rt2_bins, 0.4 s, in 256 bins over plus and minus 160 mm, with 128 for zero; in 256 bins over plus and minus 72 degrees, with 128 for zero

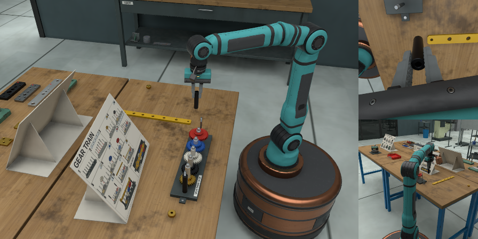R 554 273 1049, 1 0 -100, 99 10 1, 18. Base. Camera 450 1477 1818, 12 -79 -60, -99 -15 0

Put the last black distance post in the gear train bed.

0 113 155 134 128 128 125 236 128 128 128
